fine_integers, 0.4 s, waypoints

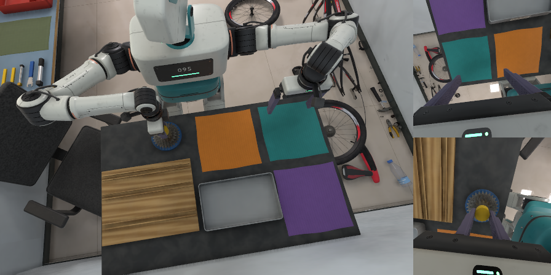R 292 -124 82, 0 0 -100, -100 0 0, 41. L 329 339 218, 0 0 -100, 0 -100 0, 128. Base. Camera 635 23 939, -32 2 -95, 15 99 -3
29153,-12361,8153,22224,-22148,0,4109,32924,33931,21761,31408,13,-1,12800,0,0,0

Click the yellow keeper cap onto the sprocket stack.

29141,-12363,7117,22234,-22143,-6,2590,32925,33930,21760,31408,13,-2,12800,-5,0,0
